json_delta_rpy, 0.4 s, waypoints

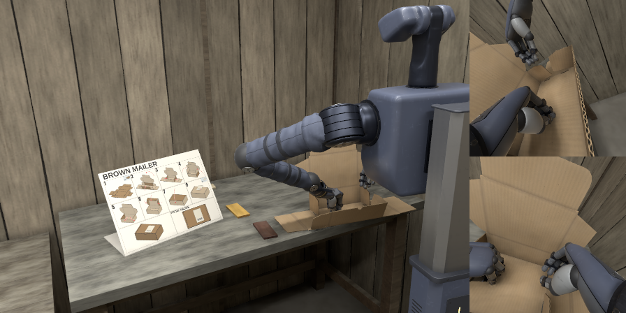R 461 -104 912, 4 31 -95, 99 -11 0, 8, tips 15 36 124, 21 58 126, 4 58 126, -12 59 122, -28 61 109. L 442 25 816, 9 -20 -98, -42 88 -22, 0, tips 14 -48 122, 23 -50 125, 4 -49 124, -12 -51 122, -27 -53 110. Base. Camera -893 744 1522, 93 -22 -30, -24 -97 -4

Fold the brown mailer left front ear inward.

{"right": {"position": {"x": 2.6, "y": 53.7, "z": -49.3}, "rotation": {"roll": -8.3, "pitch": 1.4, "yaw": 1.1}, "thumb": {"thumb_x": -0.2, "thumb_y": -0.2, "thumb_z": 0.2}, "index": {"index_x": 0.0, "index_y": 0.3, "index_z": 0.1}, "middle": {"middle_x": 0.0, "middle_y": -0.4, "middle_z": 0.1}, "ring": {"ring_x": 0.0, "ring_y": 0.7, "ring_z": 0.1}, "little": {"little_x": 0.0, "little_y": -0.1, "little_z": 0.0}}, "left": {"position": {"x": -0.9, "y": 3.0, "z": -12.7}, "rotation": {"roll": 0.7, "pitch": 0.7, "yaw": 0.1}, "thumb": {"thumb_x": 2.9, "thumb_y": -15.2, "thumb_z": -7.0}, "index": {"index_x": -3.3, "index_y": 11.8, "index_z": -4.8}, "middle": {"middle_x": 0.2, "middle_y": 4.8, "middle_z": -2.1}, "ring": {"ring_x": 0.0, "ring_y": 0.1, "ring_z": 0.0}, "little": {"little_x": 0.1, "little_y": 0.0, "little_z": 0.0}}}
